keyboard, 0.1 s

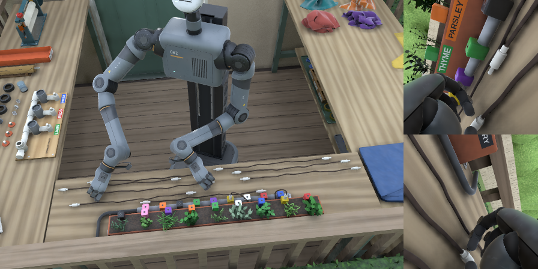R -523 1402 742, -57 82 -4, -11 -13 -99, 5, tips 17 31 108, 25 61 109, 6 44 75, -13 40 67. L -4 1397 791, 57 82 5, -29 15 95, 5, tips 17 -31 108, 25 -62 109, 6 -44 75, -13 -40 67. Base. Camera 1412, -2 80 61, 100 3 0

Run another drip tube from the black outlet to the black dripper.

R> s3 L> f2 s2 x1
